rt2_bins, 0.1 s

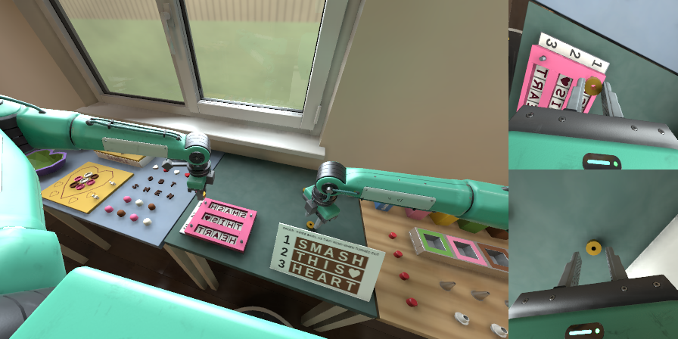R 487 -112 49, 0 0 -100, -80 -59 0, 39. L 473 292 97, -2 16 -99, 99 17 1, 26. Base. Camera 136 19 586, 71 16 -69, 22 -97 0

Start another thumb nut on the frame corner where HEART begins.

0 128 128 128 128 128 128 164 128 127 127 128 128 128 216 128 128 128
